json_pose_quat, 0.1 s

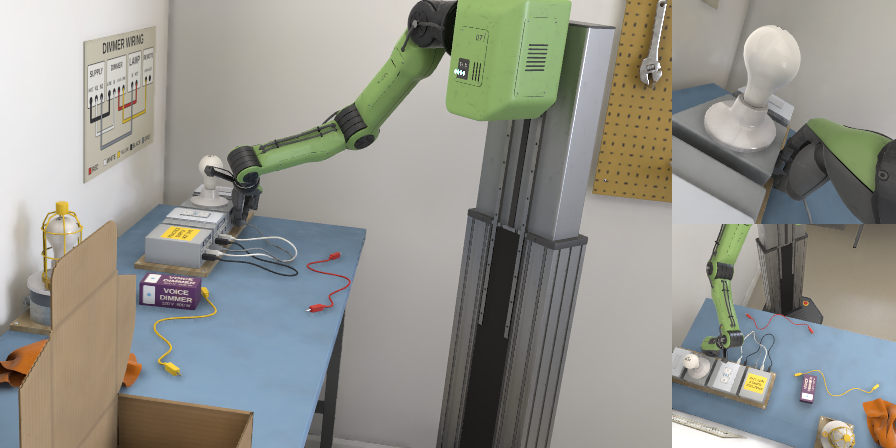R 291 -569 44, -3 -17 -99, -68 -72 14, 6, tips 15 35 124, 23 56 125, 7 56 125, -10 43 56. Base. Camera 1363 1230 701, -58 -76 -30, -81 58 9
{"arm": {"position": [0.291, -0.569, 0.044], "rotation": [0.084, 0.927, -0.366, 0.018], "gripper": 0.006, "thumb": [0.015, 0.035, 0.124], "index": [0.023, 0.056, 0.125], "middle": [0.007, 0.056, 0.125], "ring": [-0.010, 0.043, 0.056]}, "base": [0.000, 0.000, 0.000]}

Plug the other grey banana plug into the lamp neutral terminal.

{"arm": {"position": [0.300, -0.575, 0.045], "rotation": [0.079, 0.927, -0.365, 0.021], "gripper": 0.000, "thumb": [0.019, 0.060, 0.113], "index": [0.021, 0.041, 0.119], "middle": [0.006, 0.045, 0.119]}}
